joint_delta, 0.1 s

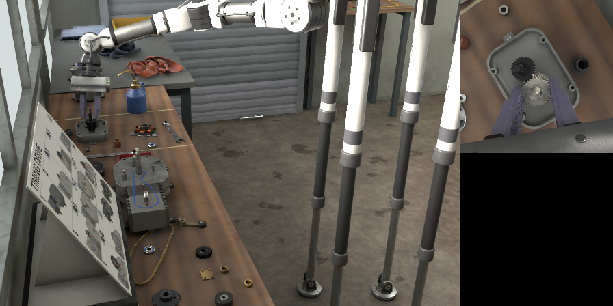R joints 44 83 -102 54 -67 71 -80, 881 -107 61, 4 37 -93, 100 -10 1, 32. Torso joints 636. Base. Camera 491 1485 690, -3 -90 -43, -100 3 0

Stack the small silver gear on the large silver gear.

R498499500497500502494512 B500500500
